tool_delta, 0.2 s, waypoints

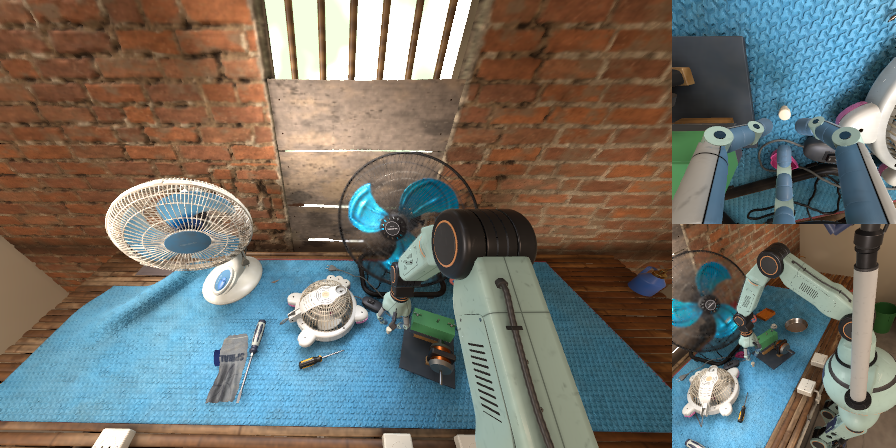R 202 764 434, -1 100 0, -63 0 78, 31, tips 0 -23 147, 20 12 146, -20 12 146. Base. Camera 1569, 0 60 80, 100 0 0

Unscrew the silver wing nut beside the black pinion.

R495490455500500507499t500500500i501500500m500500500
